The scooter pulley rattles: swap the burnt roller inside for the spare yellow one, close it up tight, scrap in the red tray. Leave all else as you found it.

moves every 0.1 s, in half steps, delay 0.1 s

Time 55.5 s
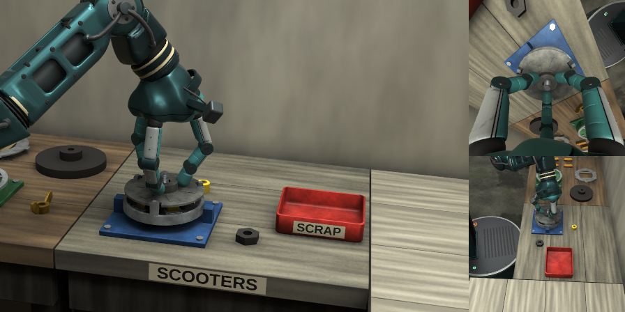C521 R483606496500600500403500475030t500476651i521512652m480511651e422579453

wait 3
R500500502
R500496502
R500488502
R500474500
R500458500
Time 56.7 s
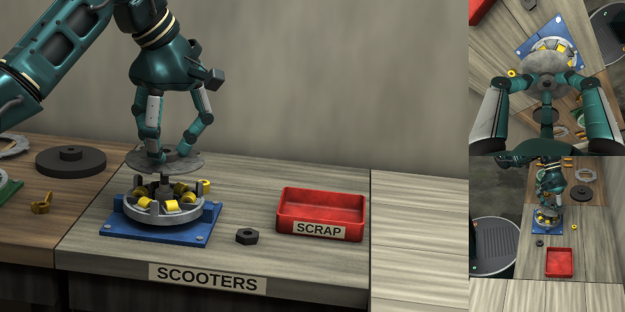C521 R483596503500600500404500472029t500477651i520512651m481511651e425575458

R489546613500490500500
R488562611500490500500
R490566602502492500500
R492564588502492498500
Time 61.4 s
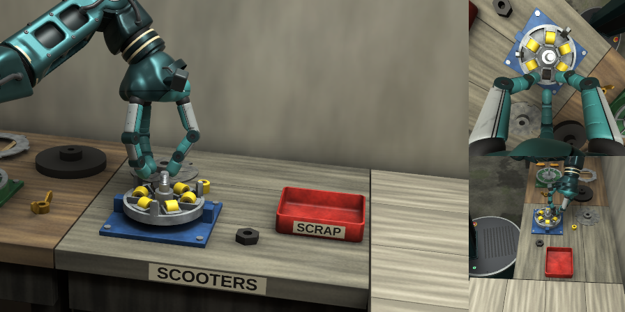C521 R479606507505595470400507505026t500478653i521512653m484509649e422568472

Ri499499500m511493493
Rm511494493
Rm511494492
Rm510494492
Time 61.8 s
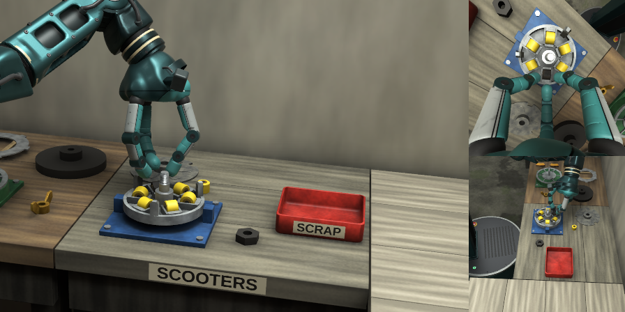C521 R479606507505595470400507505015t500478652i519511653m496502642e422568472

Rm509495492
Rm508495493
Rm508496494
R500502500
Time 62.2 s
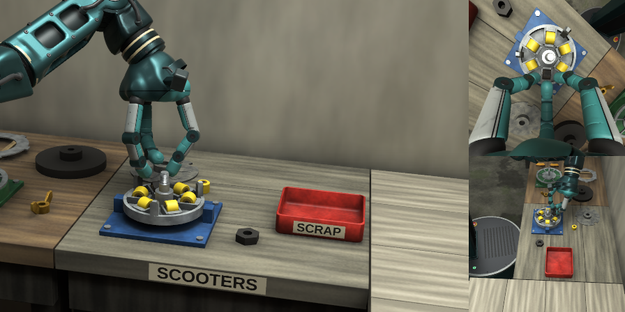C521 R479606507505595470400507505018t500478652i519511653m507496633e422568472

R500510500
R500518498500502500500
R500522498
R500520498
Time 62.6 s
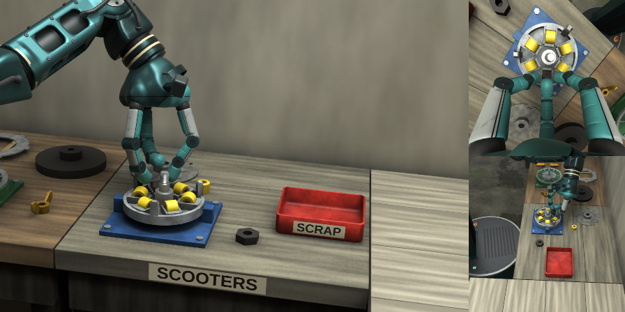C521 R479609507505595470400507506021t500478652i519511653m511493630e422568472

hold
hold
R500500502500500500500
hold
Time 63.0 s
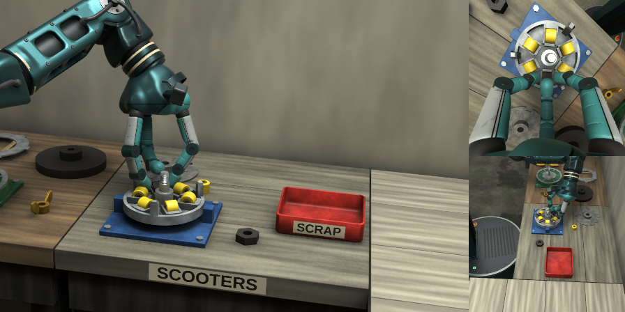C521 R479611507505595470400507506021t500478652i519511653m511493630e421569472

hold
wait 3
R498498500
hold
hold
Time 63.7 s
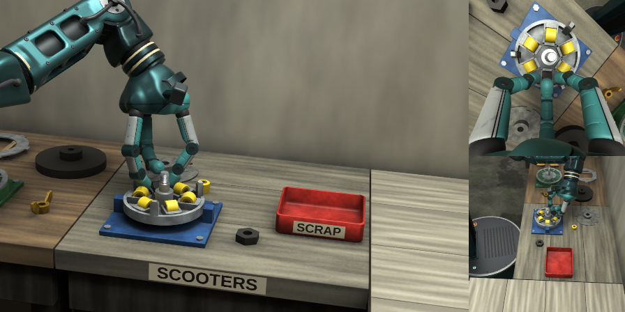C521 R479611507505595470400507506021t500478652i519511653m511493630e421569472

hold
Rt500506500i494497501
hold
Ri494496500
Rt500505499i494497499
Rt500507498i491495497
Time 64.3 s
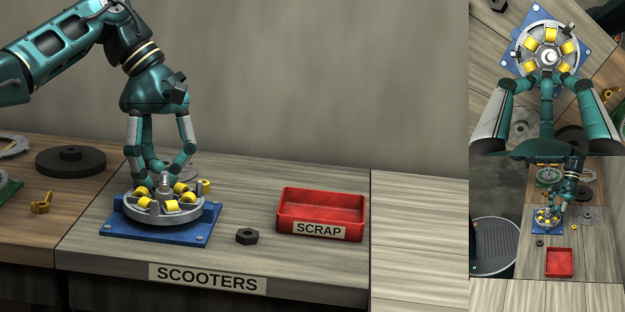C521 R479611507505595470400507506016t500482653i515509654m511493630e421569472

Rt500509497i490494496
Rt500510496i489494495
Rt500510495i487493493
R500502500t500510494
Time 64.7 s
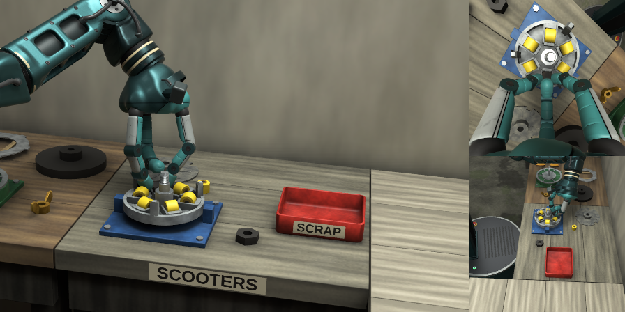C521 R479611507505595470400507506014t500484653i514508654m511493630e421569472

hold
hold
hold
R500484500
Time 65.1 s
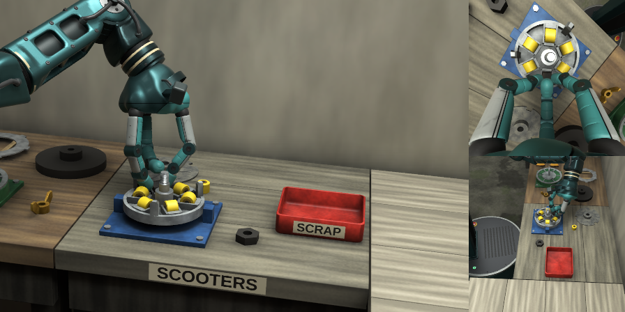C521 R479611507505595470400507506013t500484652i514508654m511493630e421569472

R506466500500498500500
R536456499504492496500
R570458497508486494500
R602474496510480490500
